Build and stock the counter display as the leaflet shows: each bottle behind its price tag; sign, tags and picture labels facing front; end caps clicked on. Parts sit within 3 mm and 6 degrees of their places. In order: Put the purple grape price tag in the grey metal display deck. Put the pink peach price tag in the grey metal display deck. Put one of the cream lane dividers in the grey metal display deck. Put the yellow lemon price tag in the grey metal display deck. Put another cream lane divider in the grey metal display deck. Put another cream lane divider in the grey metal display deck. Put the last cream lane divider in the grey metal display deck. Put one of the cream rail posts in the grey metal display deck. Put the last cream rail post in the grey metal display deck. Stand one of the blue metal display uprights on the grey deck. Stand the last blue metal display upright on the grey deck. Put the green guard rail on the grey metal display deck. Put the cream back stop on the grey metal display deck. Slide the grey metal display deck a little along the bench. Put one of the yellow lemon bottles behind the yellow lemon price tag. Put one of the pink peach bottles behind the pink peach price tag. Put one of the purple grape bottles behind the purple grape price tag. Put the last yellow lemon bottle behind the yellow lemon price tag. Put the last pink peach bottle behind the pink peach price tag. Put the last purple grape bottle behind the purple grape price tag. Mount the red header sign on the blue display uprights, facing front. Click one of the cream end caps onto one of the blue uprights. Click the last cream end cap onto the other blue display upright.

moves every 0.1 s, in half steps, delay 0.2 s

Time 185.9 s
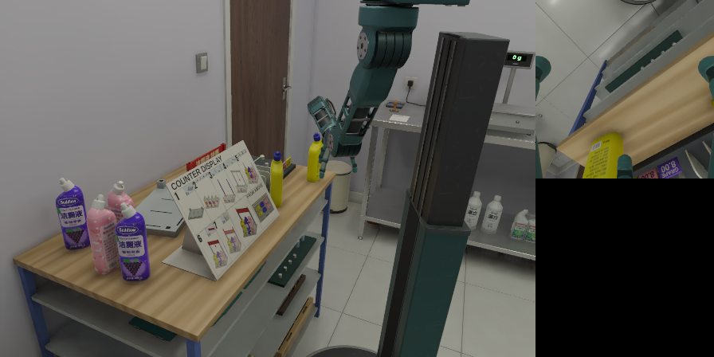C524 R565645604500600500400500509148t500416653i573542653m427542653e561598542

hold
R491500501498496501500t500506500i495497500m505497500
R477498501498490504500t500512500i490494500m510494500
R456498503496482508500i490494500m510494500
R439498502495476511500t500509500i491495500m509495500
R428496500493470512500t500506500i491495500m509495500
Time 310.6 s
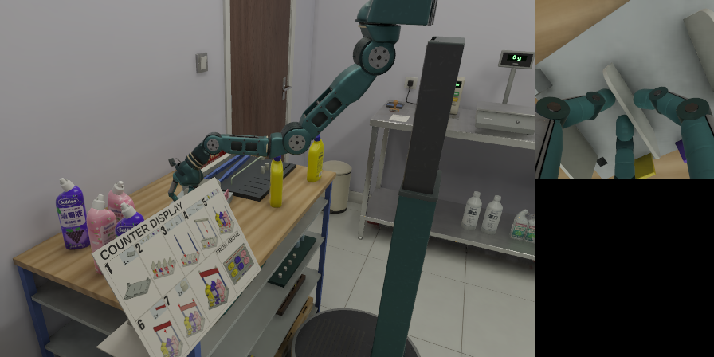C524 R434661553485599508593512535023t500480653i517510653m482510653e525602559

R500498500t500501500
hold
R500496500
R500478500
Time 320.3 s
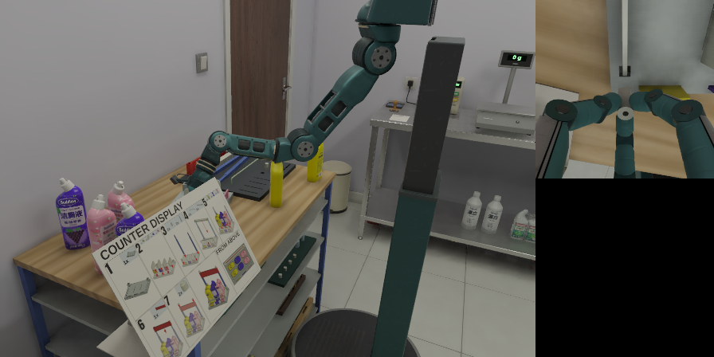C524 R454659527500600500564499577010t500487652i512507652m489507652e530605553

R489506501499510498500t500514493m518488488
R489506501500510500500m518488488
R492506502502510499500m518488488
R491506500502510499500m518488488
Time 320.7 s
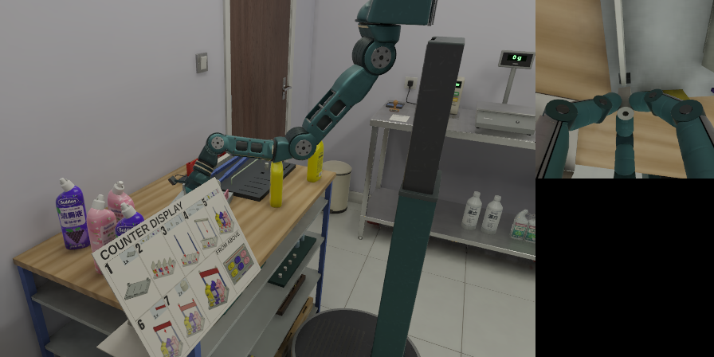C524 R452660527501600500569499572010t500487652i512507652m489506652e529604552

R489506501499510498500m518488488
R489506501499510498500m518488488
R490506503m518488488
R496508502500504500500m518488488
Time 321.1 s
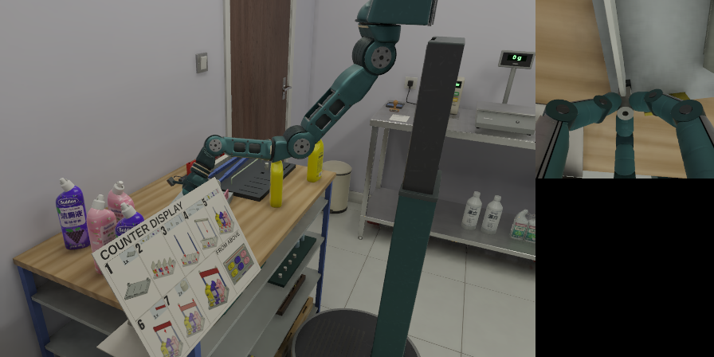C524 R450662527502600500574498567010t500487652i512507652m489506652e527603552

R500506500m518488488
R502506499m518488488
R500504500m518488488
R501504502m518488488
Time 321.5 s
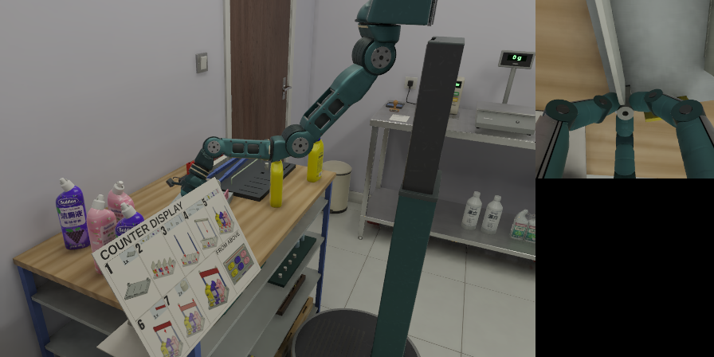C524 R449663528503600500576498565010t500487652i512507652m489506652e526602552

Rm518488488
R498502501m518488488
R497500499m518488488
R499500498m518488488
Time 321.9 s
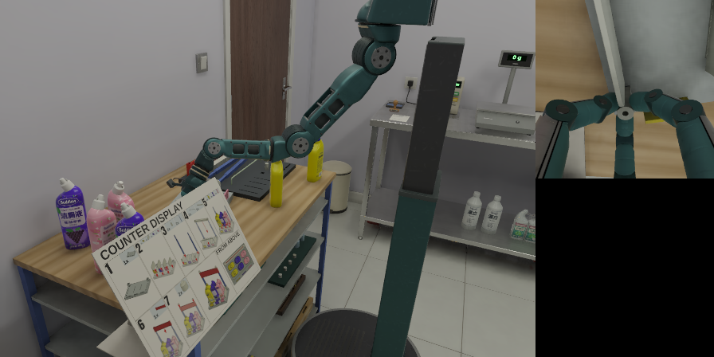C524 R450664528503600500576498565010t500487652i512507652m489506652e526602552

R501500497m518488488
R502500499m518488488
R503502501m518488488
R501502502m518488488
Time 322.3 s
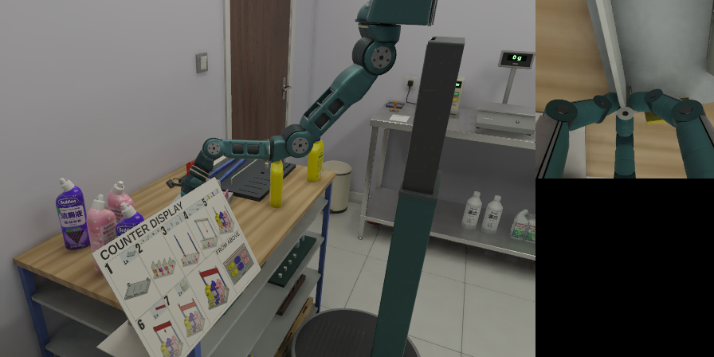C524 R449664527503600500576498565010t500487652i512507652m489506652e526602552

R500504500m518487488
R498506501m518487488
R500510500m518487488
R500512500m518487488
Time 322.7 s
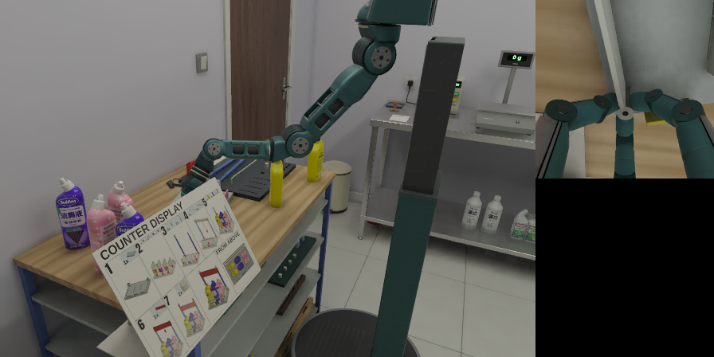C524 R450665527503600500576498565010t500487652i512507652m489506652e526602552

R500512500m518487488
R500510500m518487488
R501508502m518487488
Rm518487488
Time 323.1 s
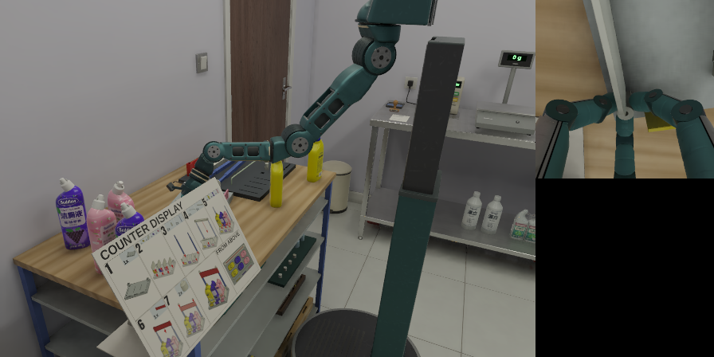C524 R449667527503600500576498565010t500487652i512507652m489506652e526602552

R500502500m518487488
Rm518487488
Rm518487488
Rt500508497i490494495m510493494
Rt500501500i499499500m501499500
Rt500499500i501500500m499500500
Rt500499500i501501500m499501500
Rt500498499i501501499m499501499
Rt500497499i502501499m498501499
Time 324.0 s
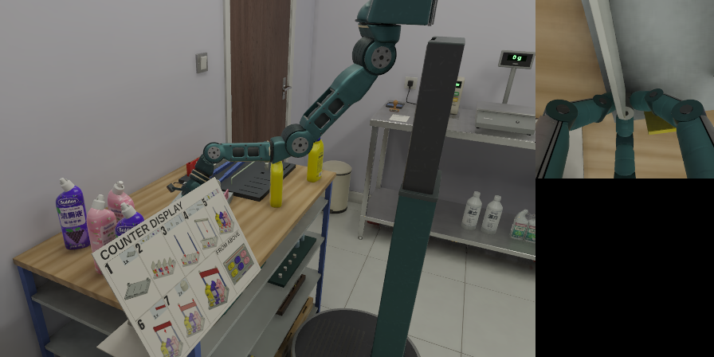C524 R450668528502600500576498565013t500486653i514508652m487507653e526602552

Rt500495500i504503500m495503500
hold
Ri502501501
Rm499501500
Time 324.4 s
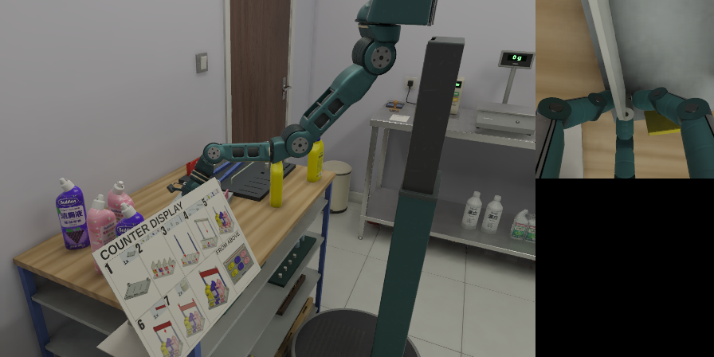C524 R450668528503600500576498565020t500482652i516509652m484509652e526602552

hold
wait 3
R500488500
R500468500
R501448502502498499500
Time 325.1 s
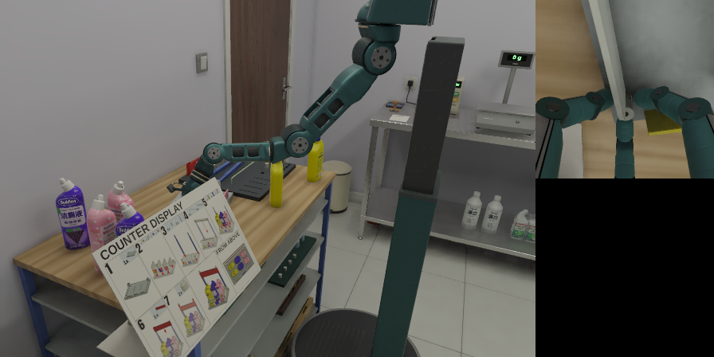C524 R450668528503600500576498565023t500480652i517510652m482510653e526602552

R504432507504492500500
R506430515510484502500
R511442528515476503500
R513460536520470503500
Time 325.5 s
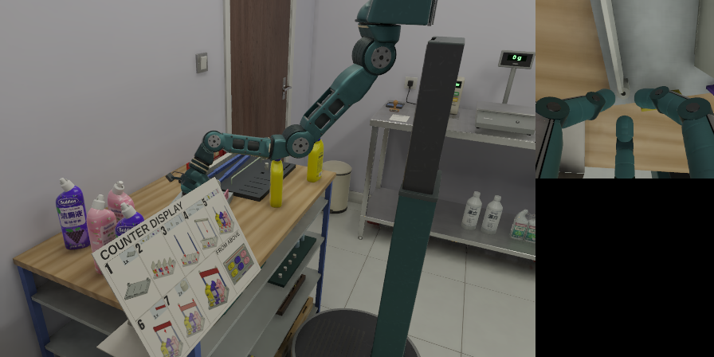C524 R450656528502600502573497568023t500480652i517510652m482510653e526602552

R514474543522466502500
R512480544522466502500
R513484545522466502500
R512488548520468503500
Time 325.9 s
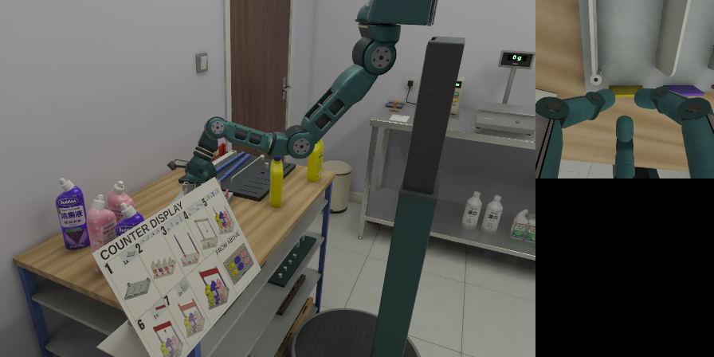C524 R452648536498599516557488581023t500480652i517510652m482510653e527603553

R512490548522468502500
R514492547522466504500
R515492549522466504500
R514496552520468503500
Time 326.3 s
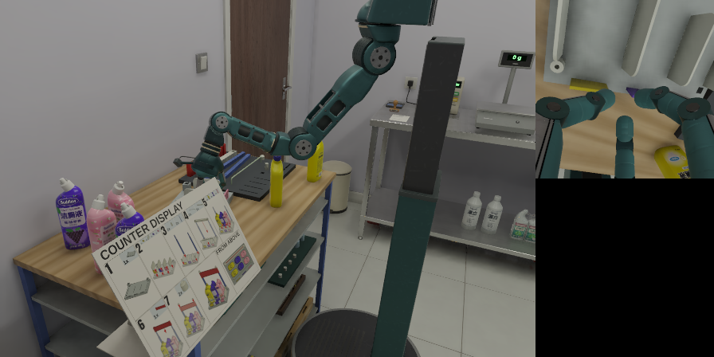C524 R455646546490595529537477590023t500480652i517510652m482510653e529605555

R511496551520468503500
R514498552522466504500
R514496552522466504500
R515498553522468504500
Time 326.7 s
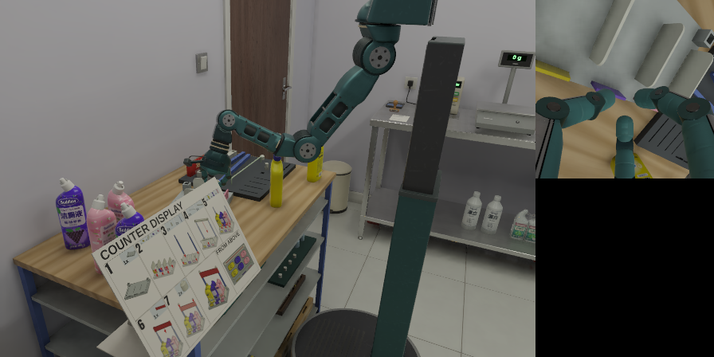C524 R457644557479590539516464592023t500480652i517510652m482510653e533608557

R512498552521468505500
R513498554522466504500
R516498555522466504500
R515498558522466504500
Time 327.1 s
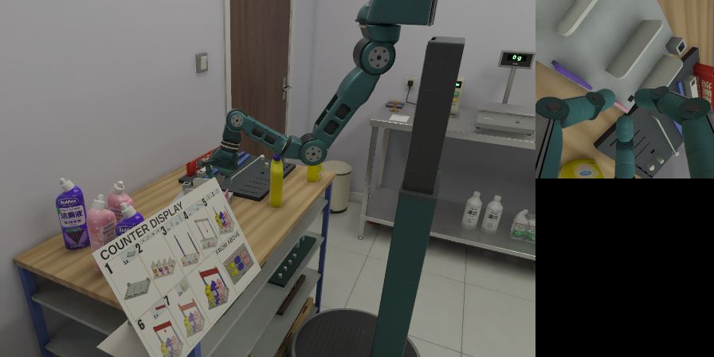C524 R460644568466582545495450587023t500480652i517510652m482510653e539612560

R514500556520466503500
R514500556520466503500
R514500556522468502500
R513500559522466502500
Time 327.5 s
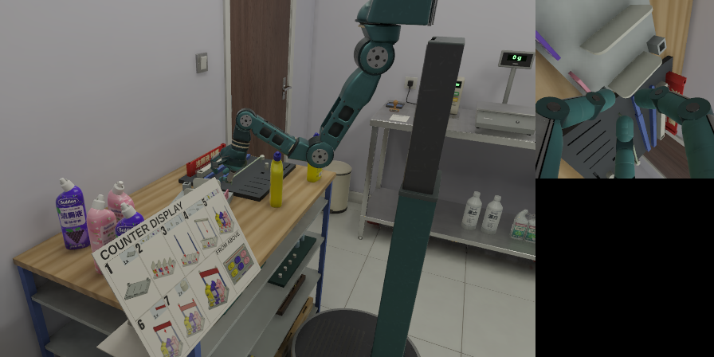C524 R463643580453575547477438575023t500480652i517510652m482510653e546615563

R513500559521466500500
R513498559521466500500
R513498559521466500500
R513498559520464499500
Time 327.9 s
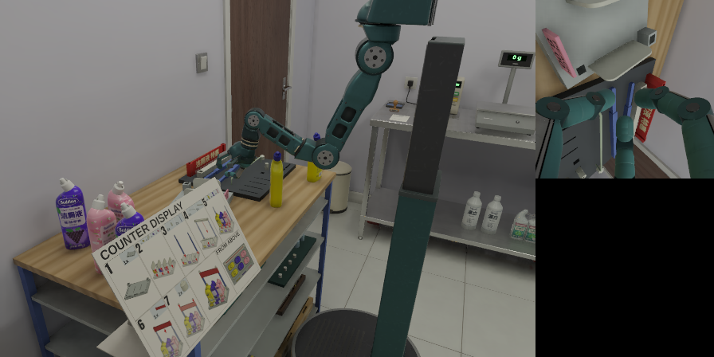C524 R465643592441567544461428558023t500480652i517510652m482510653e552617566

R514498560519464497500
R511498560518466495500
R511500558517466493500
R509500559518466491500
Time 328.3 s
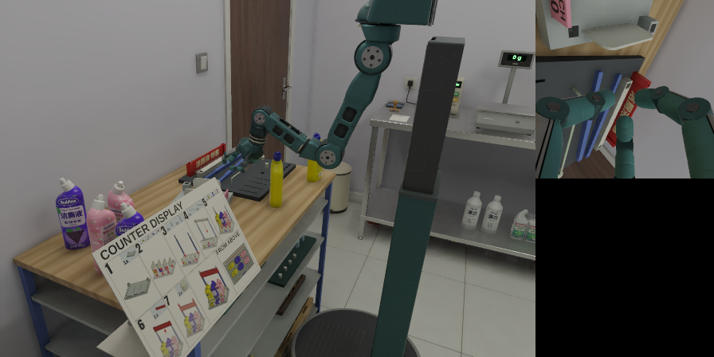C524 R468643604431563536448423536023t500480652i517510652m482510653e556618570

R509500559517466489500
R508502557516466487500
R509502554515466485500
R508502553516466483500
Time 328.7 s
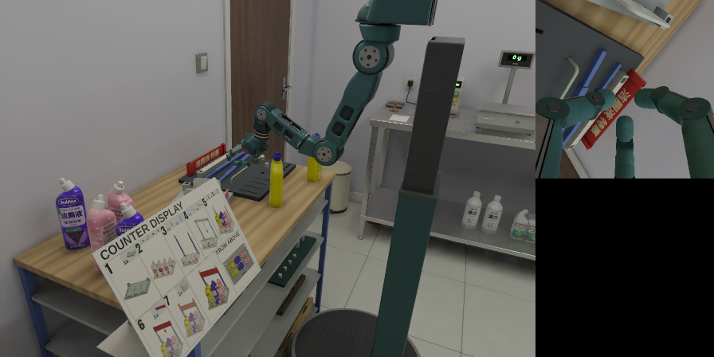C524 R470643616428564526437424513023t500480652i517510652m482510653e555617575

R508502548516466483500
R509504547515468481500
R513506545513468482500
R514506543512468480500
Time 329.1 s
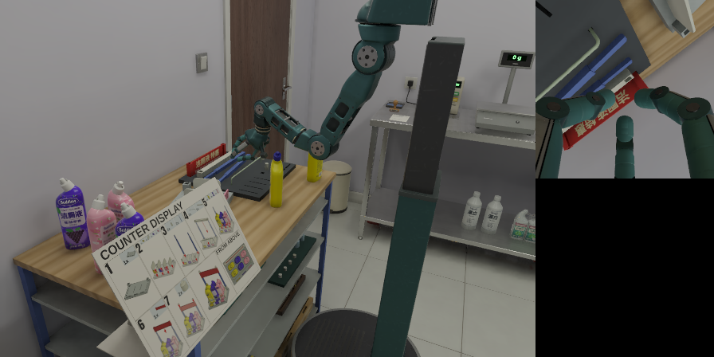C524 R472643626431570516428432489023t500480652i517510652m482510653e551615581

R516506539514468479500
R518506538515468481500
R519508535513468482500
R521508534513468482500
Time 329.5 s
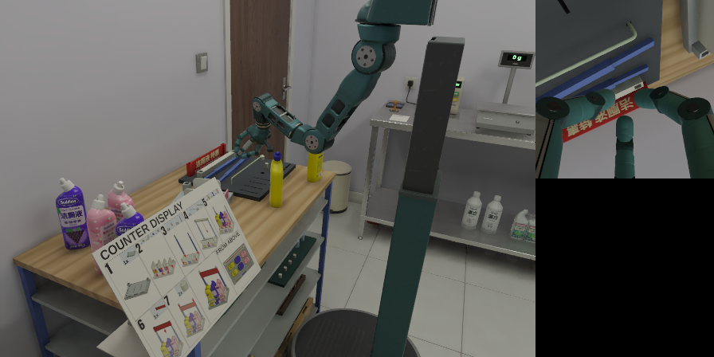C524 R475645635439579507424444466023t500480652i517510652m482510653e547612587

R521508534513468482500
R522510533513468482500
R522510533513466482500
R523508531513466482500
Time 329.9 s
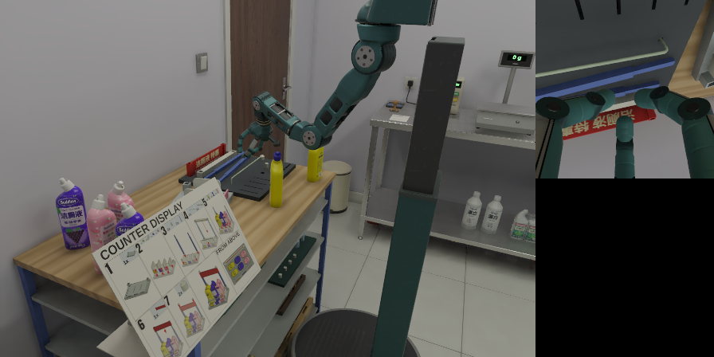C524 R480647642449586501429458444023t500480652i517510652m482510653e546609591

R523508531513466482500
R525510530511466483500
R523510531512466484500
R525510530509466484500
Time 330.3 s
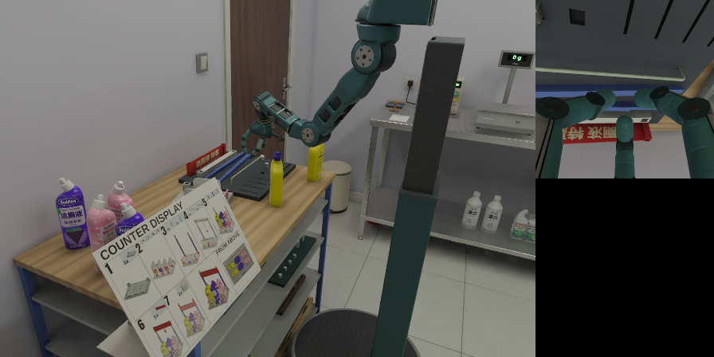C524 R485649648461592497440472425023t500480652i517510652m482510653e545608594

R525510530509466484500
R524510528509466484500
R523512526509466484500
R524512528509466484500
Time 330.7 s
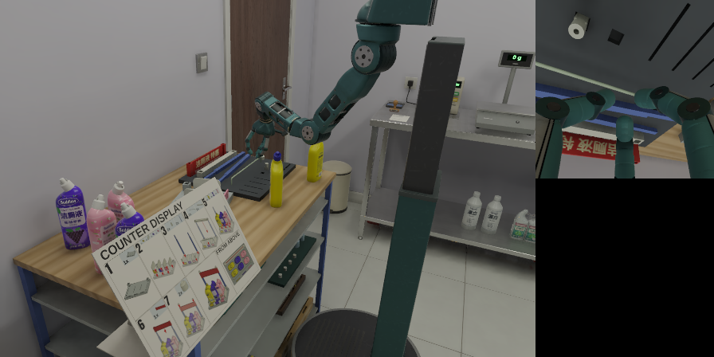C524 R491651654473596495458483411023t500480652i517510652m482510653e545607596

R524512528509464484500
R523512526508464485500
R523512526508464485500
R522516524508466485500
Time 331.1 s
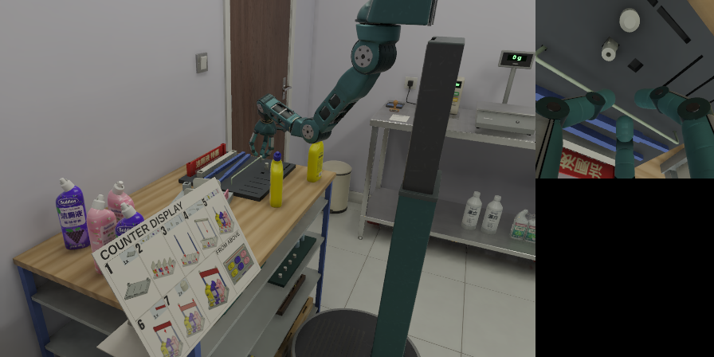C524 R496654660486599495481493402023t500480652i517510652m482510653e546606598

R521518523508468485500
R517522518505474488500
R511524512502482492500
R506524506502490495500
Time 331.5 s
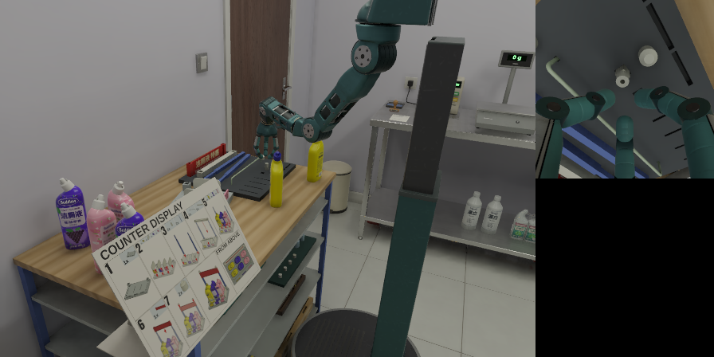C524 R500657664496600497501497400023t500480652i517510652m482510653e547606599

R504514503
hold
hold
hold
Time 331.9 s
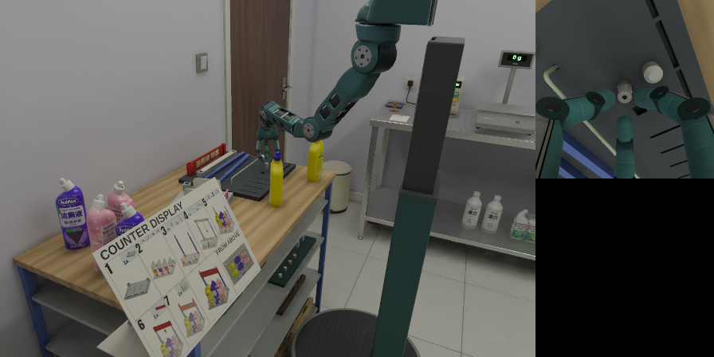C524 R502661666501600499511499401023t500480652i517510652m482510653e547606600

R499516498
R499532498503500501500
R499538498
R499532498
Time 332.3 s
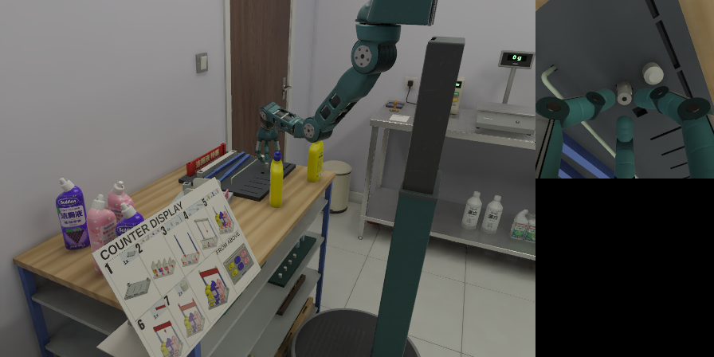C524 R502663666501600499510499401023t500480652i517510652m482510653e547606600

R500518500
hold
hold
Rt500503500i498499500m503498500
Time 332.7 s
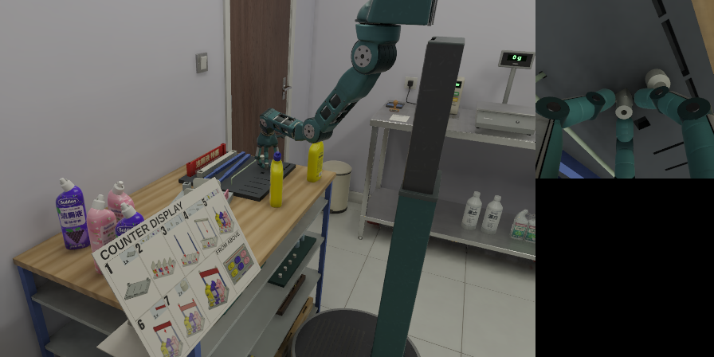C524 R502669666501600500510500401023t500480652i517510652m482510653e547606599

Rt500505500i496497500m505497500
Rt500505500
Rt500505500i495497500m505497500
Rt500505500i495497500m505497500
Rt500501499i499499499m502499499
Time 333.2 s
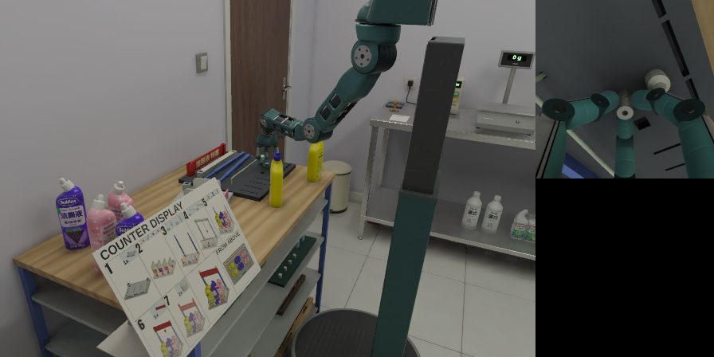C524 R502669666501600500510500401015t500485653i514508653m486508653e547606599

Rt500508495i490494493m511494493
Rt500516490i480489486m521488485
Rt500521487i474485481m527485480
Rt500520488
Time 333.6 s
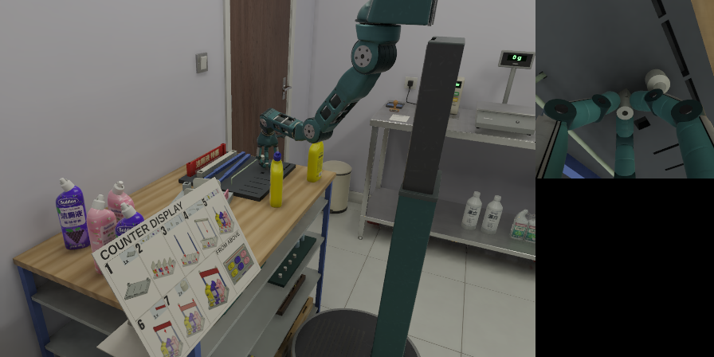C524 R502668666501600500510500401011t500486652i512507652m488507652e547606599

Rt500519489i476486483m525486482
hold
hold
hold
hold
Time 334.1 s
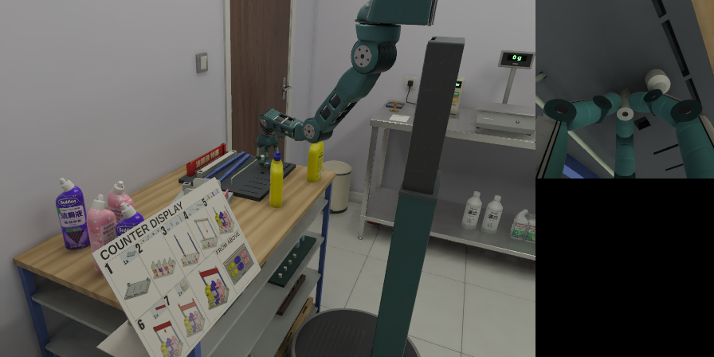C524 R502669666501600500510500401009t500487651i511507651m489507652e547606599

hold
R500496500
R500476500
R499456498
R493446483500496500500
R486448460498494501500
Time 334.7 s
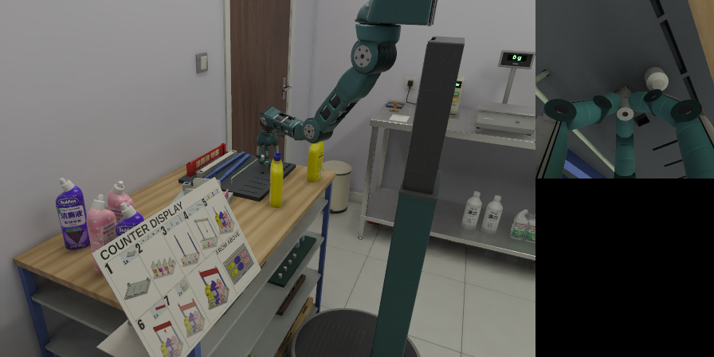C524 R502665666500600500510500401009t500487651i511507651m489507652e548606599

R475454432495490503500
R466460411493488504500
R463464397496486505500
R461468394497486506500
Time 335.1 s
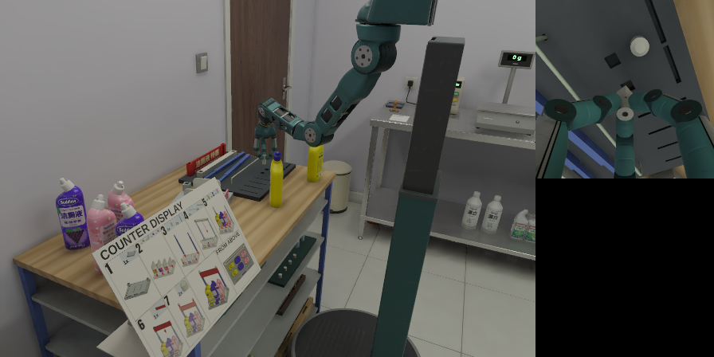C524 R498655656499600498515498401009t500487651i511507651m489507652e548609595

R463474393498486505500
R463476393499486507500
R460482392502486508500
R457486394506488508500
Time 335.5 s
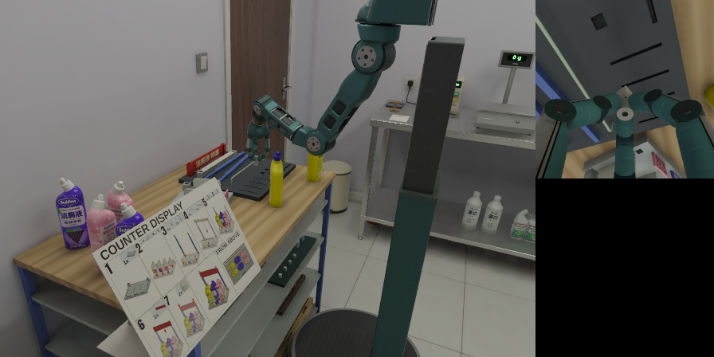C524 R490649634495600497525498403009t500487651i511507651m489507652e549613585

R449494396507490505500
R440502401507492501500
R430518411503496494500
R421534424501498488500
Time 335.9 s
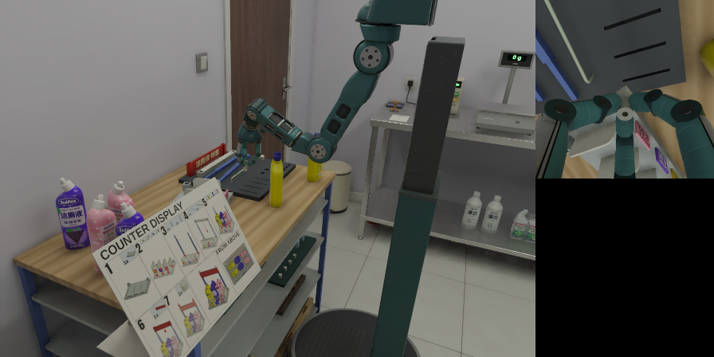C524 R480647613491600501533504406009t500487651i511507651m489507652e549615575

R422548444498498488500
R435556462494498489500
R460554480
R481544494
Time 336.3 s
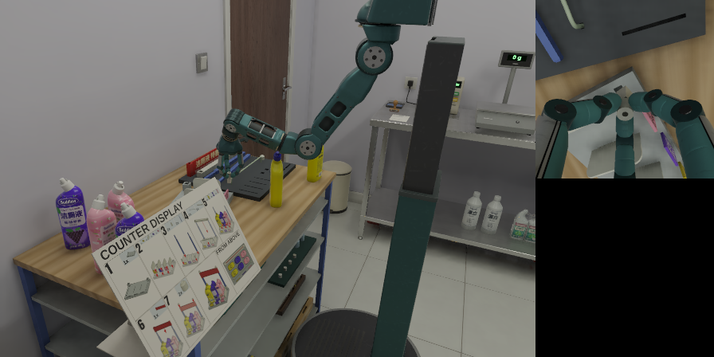C524 R465654599499600502535502406009t500487651i511507651m489507652e538610570

R496524500
R501508502
R503500501500500500500
hold
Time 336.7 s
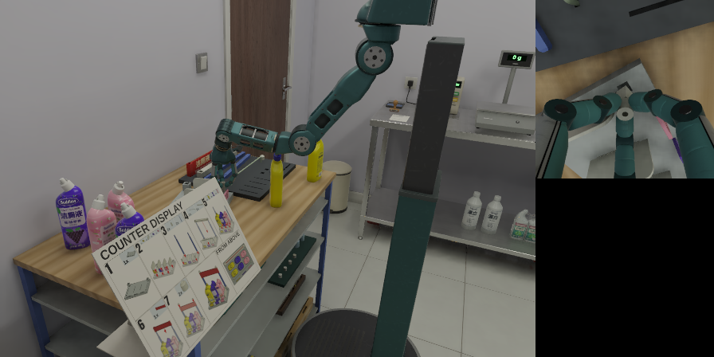C524 R461662597500600500535500406009t500487651i511507651m489507652e533607570

hold
R498500501500502500500
R500502500498510501500
R501504502496516502500
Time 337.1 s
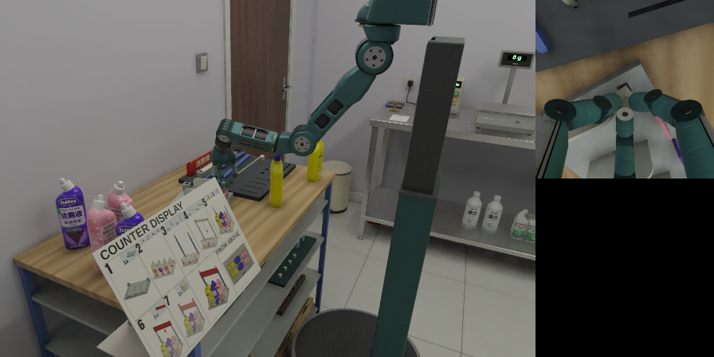C524 R461662597500600500535500406009t500487651i511507651m489507652e533607570

R501506502496520502500
R499506503496520502500
R500506500498514501500
R500506500
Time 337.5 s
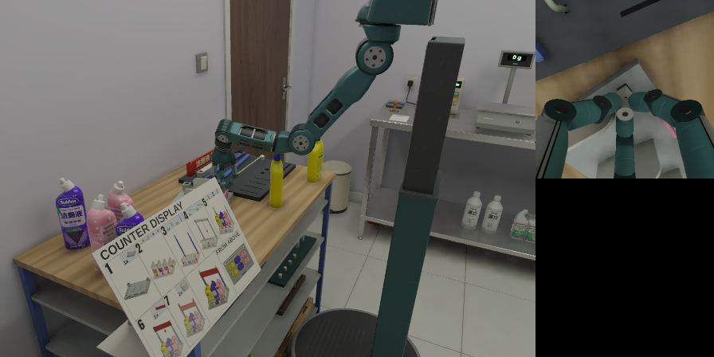C524 R461663597499600498524498403009t500487651i511507651m489507652e532607570

hold
R501502502
R500502500
hold
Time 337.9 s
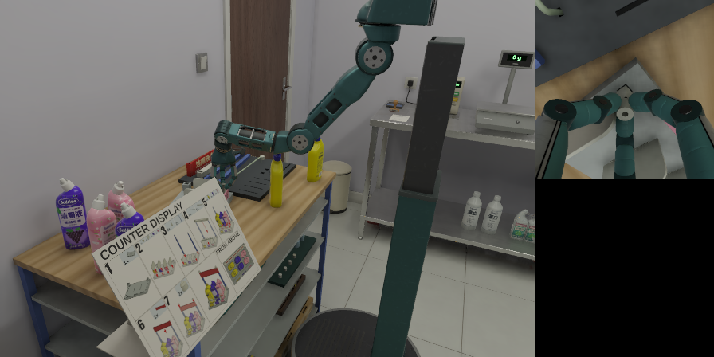C524 R461664597498600498520498402009t500487651i511507651m489507652e531606570

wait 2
R502500499
hold
R502502499
R500502500
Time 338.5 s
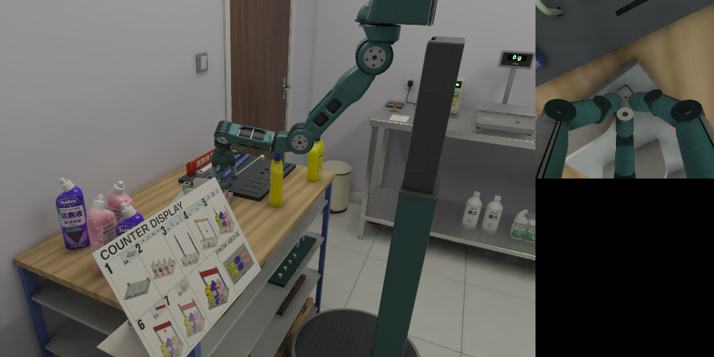C524 R461664597498600498520498402009t500487651i511507651m489507652e531606570

R500506500
R498510501
R500512500
R500510500
